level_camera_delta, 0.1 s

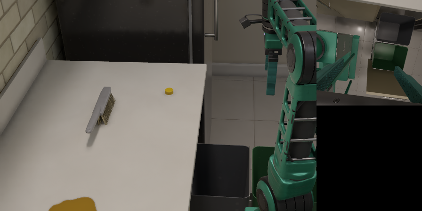R 291 871 1348, 0 100 0, 14 0 99, 128. Camera 1083, -3 58 82, 100 6 0

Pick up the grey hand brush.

R492502500500503500496
